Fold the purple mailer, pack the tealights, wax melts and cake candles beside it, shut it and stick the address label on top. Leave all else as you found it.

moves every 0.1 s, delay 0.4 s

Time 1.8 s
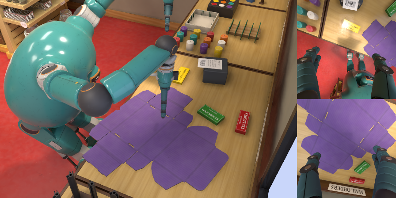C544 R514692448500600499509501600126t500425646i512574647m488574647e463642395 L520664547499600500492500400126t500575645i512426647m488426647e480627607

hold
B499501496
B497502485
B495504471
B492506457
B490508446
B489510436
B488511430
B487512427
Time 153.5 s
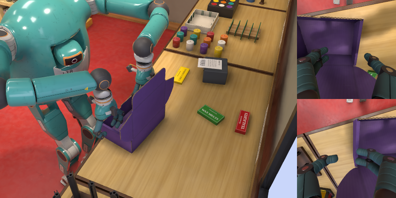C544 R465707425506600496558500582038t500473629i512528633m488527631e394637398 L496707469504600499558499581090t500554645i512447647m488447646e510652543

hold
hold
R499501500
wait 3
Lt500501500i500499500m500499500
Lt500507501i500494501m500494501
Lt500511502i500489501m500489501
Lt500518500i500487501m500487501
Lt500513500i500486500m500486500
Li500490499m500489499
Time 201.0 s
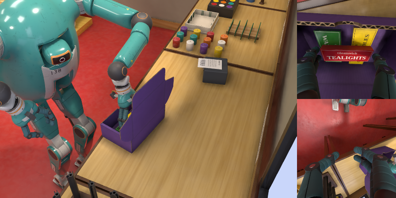C544 R408701422532592523548463580036t500473645i512526647m488526646e320629403 L484726454524596483557500582126t500575645i512426647m488427647e492661535

R549476494494478496500 L510466517500509500500t500495500i500511500m500511500
R547478494494477496500e551501498 L515468525500514500500t500495500i500511500m500511500
R544481494495477495500 L519471533500518500500t500495500i500511500m500511500
R541485494495477495500 L522471538500520500500t500493500i500511500m500511500
R538488494494476495500 L524472540500521500500t500492500i500511500m500511500
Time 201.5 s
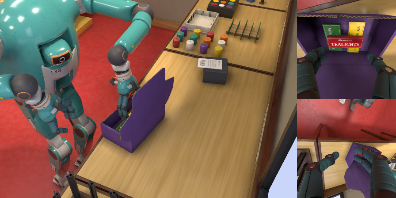C544 R436687418528592527508470595036t500473645i512526647m488526646e348633395 L486707457523596482562500578098t500559646i512443647m488444647e496650541

R535491494493475495500 L524473539500522500500t500491500i500511500m500512500
R533493494494475495500 L524474537501523500500t500491500i500512500m500512500
R530495494494475495500e535500512 L523476530501524500500t500491500i500512500m500512500
R528498494494474495500e533499514 L522480522501524501500t500491500i500505500m500506500
R527498494494474494500 L520484514500525500500t500489500i500506500m500505500
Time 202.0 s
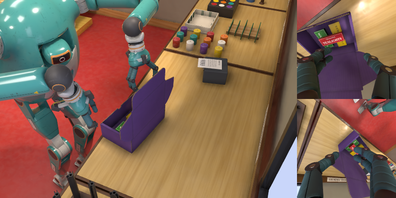C544 R458678414523593528463482591036t500473645i512526647m488526646e373635398 L498691476515595474586500551073t500550646i512459647m488460647e501642568

R525498495494476495500 L519486506500525500500t500488500
R515500497496485497500 L518491497501526500500t500498499i500504499m500504499
R505500499 L518493489500526500500t500491498i500509498m500508498e501499480
L516496483500527500500t500498500i500502500m500501500
L515497479500527499500t500491499i500505499m500504499
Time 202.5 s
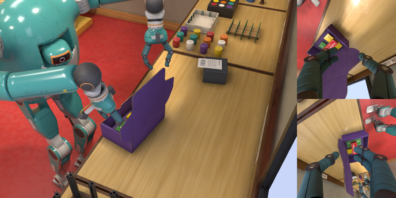C544 R474676411518595527423497564036t500473645i512526647m488526646e392635405 L510679488502595470600501508047t500535646i512471647m488472647e500640579

L516500477500527499500t500499501i500497501m500496501
L516498478500525499500
L509499487500515500500
Li500498500
L500500501499501499500
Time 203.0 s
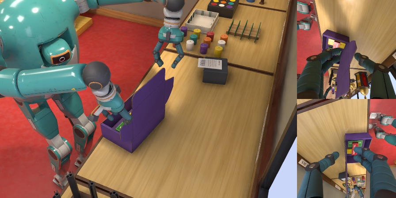C544 R477676410518595526418500557036t500473645i512526647m488526646e394635406 L518676480487595472591501459032t500526645i512477646m488477646e500641562

hold
L501500500
hold
R501501500t500504500i500495500m500496500 L500501499t500495500i500504500m500505500
R503507502t500505500m500495500 L498507498i500505500
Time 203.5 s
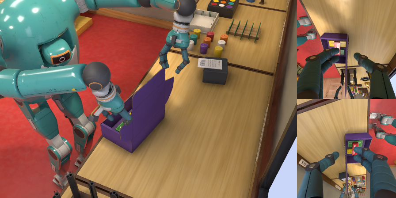C544 R477676410518595526418500558036t500473645i512526647m488526646e394635406 L521676476482595475582500442036t500527646i512474647m488474647e499640555

R504513504t500505500i500495500 L498514496t500495500i500505500m500505500
R505517504t500505500i500495500m500495500 L498517495t500495500i500505500m500505500
R505516504499500499500t500503499i500497499m500498499 L497516495t500497499i500502499m500503499
R505516504t500508497i500493498m500494498 L497515495t500491497i500506498m500507498
R505516505t500502500i500498500m500499500 L497516495t500498499i500502499m500502499
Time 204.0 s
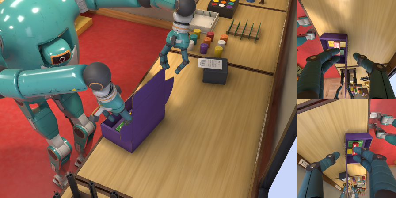C544 R477678411518595526418500558029t500477645i512522647m488522646e395637407 L521678475482595475582500442028t500523646i512477647m488478647e499642555

R505516505t500505499i500496499m500496500 L497517495t500495498i500504499m500504499
R504515504t500497502i500502501m500501501 L498515495t500503501i500499501m500498501e500504500
R503509502 L499509497t500500501i500499501m500500501
R501503501t500497501 Lt500503502m500498501
Lt500502501i500499501
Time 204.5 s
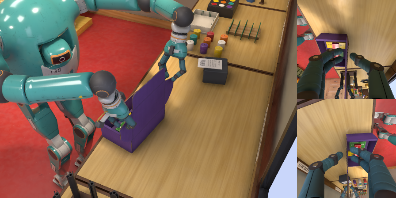C544 R480687413518595525418501558017t500483644i512516646m488517646e396641407 L520687472482595475582500442016t500516644i512483645m488484645e499647554

hold
Rt500504500i500496500m500497500 Lt500496500i500503500m500504500
Rt500505500i500495500m500496500 Li500505500
Li500505500m500505500
Rt500505500i500495500m500496500 Lt500496500i500505500m500505500
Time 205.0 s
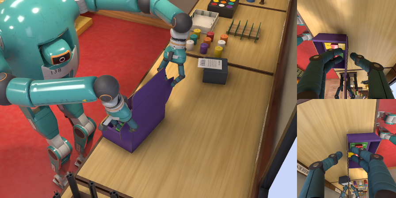C544 R481690414518595525418501558020t500481645i512518646m488518646e397643407 L519690471482595475582500443019t500519645i512482647m488482646e499647554

Rt500505500i500495500m500496500 Lt500496500i500505500m500505500
Rt500505500i500495500m500496500 Lt500496500i500505500m500505500
Rt500505500i500495500m500496500 Lt500496500i500505500m500505500
Rt500505500i500499500m500496500 Lt500496500i500505500m500505500
Rt500504500i500501500m500496500 Lt500501500i500503500m500502500
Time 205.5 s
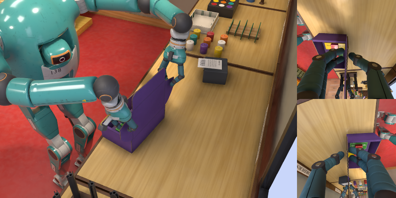C544 R481690414518595525418501558007t500488645i512512647m488513646e397643407 L519690471482595475582500443007t500512645i512488647m488489647e499647554

Rt500501499i500498499m500500499 Lt500495497i500504498m500504498
Rt500506497i500492497m500496498 Lt500489494i500508495m500508495
Rt500512494i500488495m500491496 Lt500484492i500511494m500511494
Rt500515492i500486494m500488495 Li500510495m500510495
R499500500500501500500t500515492 L499500501500498499500
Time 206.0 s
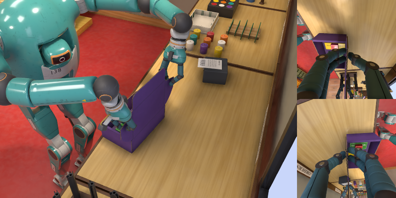C544 R481690414518595525418501558001t500492646i512510647m488510647e397643407 L519690471482595475582500443001t500511645i512493647m488493647e499647554

R499500501500504500500 L498500501500496500500
R497500502500509500500e491495495 L497500502500491500500
R496500503500515500500 L496500502499485500500
R495500505500522500500 L494499503499478500500
R494500506499529500500 L491499503500472500500
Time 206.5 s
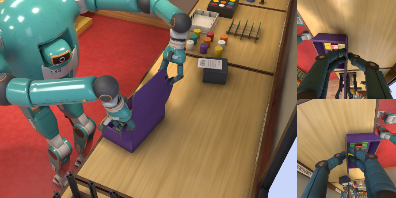C544 R481691414519595524420501560000t500493645i512508646m488508646e396643407 L519691472483595474583500445000t500509644i512493646m488494646e500647555

R494500508499531500500 L490500501500469500500
R495500509500531500500 L490500500499468500500
R497500510500531500500i500490496m500487495e493489498 L489500499499469500500i500507497m500513495e500493507
R498500511500532500500e498488501 L489500498500469501500e500491501
R500500511500533500500e503490503 L489500496500468501500
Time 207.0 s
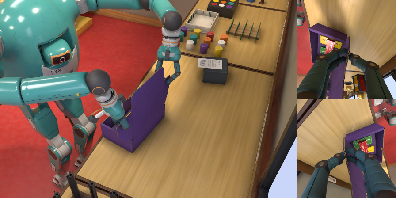C544 R479691416528595514452501588000t500493645i512506646m488509646e388639402 L516690473496595469599500485000t500509644i512495645m488492646e501647563

R501500511500533500500e507491506 L490500494499467500500
R503500511499533500500e513491509 L490500493499466500500
R504501511499533500500e515492510 L491500492500467500500
R504501510500532500500 L492501492500469500500
R504500508500528499500 L493500493499473500500
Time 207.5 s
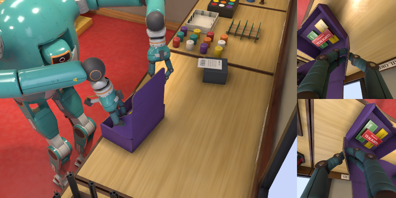C544 R477690421531595497510500599000t500493645i512506646m488509646e387634403 L511691472514595472590500544000t500509645i512494646m488493646e501643564

R501502508500522496500 L492501496496478499500
R496504509499516493500 L490503500494484498500
R490507509499510490500 L487507505491490496500
R486510510499506487500 L485510509488495494500
R484514510499503484500 L484514512486498493500
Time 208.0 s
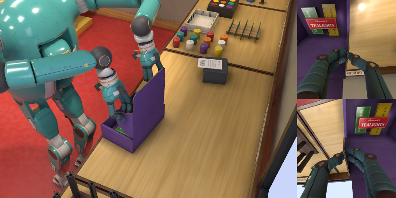C544 R479691426528594482560498580000t500493645i512506646m488509646e394631407 L507691470527594480555502584000t500509644i512494646m488493646e499642556

R483517509498502483500 L484517512485498493500
R483520508498501483500e481513489 L485520512485498493500
R485522507499501484500 L487522511486499492500
R487523506499501485500 L489523510487499492500
R489523505498502485500 L492523508487499493500t500488494i500508496m500514493
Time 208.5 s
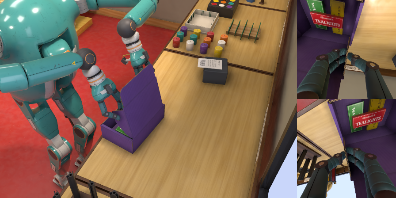C544 R472695432549584475566484574000t500493645i512506647m488509646e385634402 L499695474539584462547517587000t500508644i512494646m488493646e501647567

R491522504497502485500 L494523507488499493500
R493521503497502487500m500485493 L496522506489498492500
R495519502496503488500 L497519504490496491500
R496516501494504489500 L498517503492495490500e495526496
R498512500495504492500 L500512502495496493500e497518495
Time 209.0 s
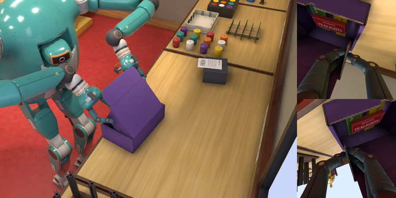C544 R465706436571565471560469574000t500493645i512506647m488510646e379647398 L492706479551565443549532581000t500508644i512494646m488491646e501660576

R499508500497503496500 L501509501498498496500i500507497m500517493e498512497
R499505499 L501506501499498498500e498507499
R500503498500501500500 Le499502499
hold
hold
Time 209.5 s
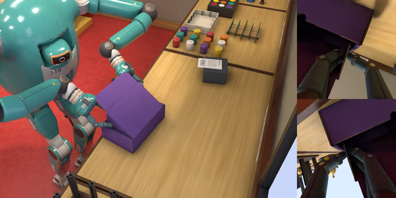C544 R464712437579549462557465574000t500493645i512506647m488511646e381660399 L491712480562549438550536578000t500508644i512495646m488490646e499672576

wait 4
Lt500488495m500518492
hold
hold
hold
Rt500513494m500483493
hold
hold
hold
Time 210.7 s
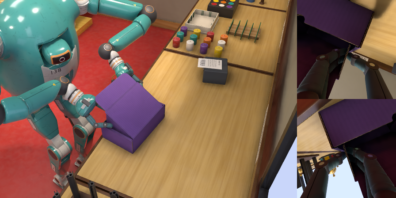C544 R464712437579548462557465574000t500493645i512506647m488511646e381661399 L491712480563547438550536579000t500508644i512494646m488490647e498673576

R500502498
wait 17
Lt500489495i500506497m500519491
hold
hold
hold
hold
hold
R500501498501500502500t500510496i500493497m500487495 L503502500502500502500t500492496i500505498m500514493
R500500498t500503499i500498499m500495499 L503501500t500497499i500502499m500505498
Rt500499500i500501500m500501500 L503501500t500501500i500499500m500499500
R500500498501500502500t500498500i500502500m500502500 L503501500502500501500t500502500i500498500m500498500
R498495498501498504500t500497500i500503500m500503500 L501496502503502503500t500503500i500497500m500497500
R496490499502496506500t500496500i500505500m500503500 L499489504505504504500t500504500i500495500m500497500
R495487501502495506500t500487499i500514500m500512499 L498486505506505504500t500513500i500486500m500488499
R494486501501495506500t500486500i500514500m500512500e491475496 L498486506506505504500t500513501i500486501m500490500
R493484500500494507500t500489500m500508500 L498485506506505503500
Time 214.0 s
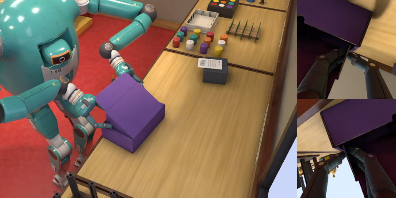C544 R463712437578551463558466574003t500491646i512507647m488514647e379658398 L491712480561550439550535579002t500510645i512493646m488488647e499670577

R493482499500494508500t500495500m500501500 L498482507507506502500m500497500
R492480499499494508500 L498481508508506502500t500501500
R492480499498494508500 L498480508508506501500
R495487500498496505500 L498487505
L499496501502501500500
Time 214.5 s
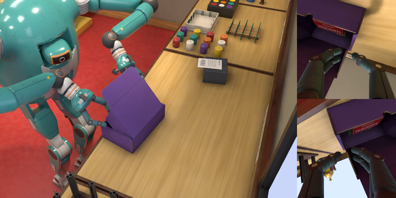C544 R460704437574560472554471579030t500476645i512522647m488525647e373644396 L490704484552560439556530577028t500523646i512479647m488477647e500657582

R500501499
hold
hold
hold
Re499505499
